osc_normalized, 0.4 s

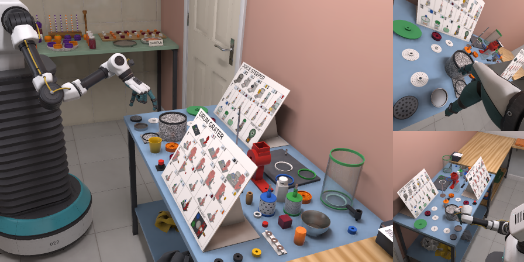R 445 -469 121, 3 -2 -100, 66 -75 3, 96, tips 15 -12 123, 23 106 124, 6 106 125, -10 40 66, -21 39 59. Base. Camera -221 -1973 822, 48 75 -45, 85 -52 4

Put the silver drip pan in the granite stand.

[-0.018, 0.050, -0.055, 0.022, 0.035, -0.030, -1.00, 0.000, 0.000, 0.000, 0.000, 0.000, 0.000, 0.000, 0.000, 0.000, 0.000, 0.000, 0.000, 0.000, 0.000, 0.000, 0.000, 0.000, 0.000]
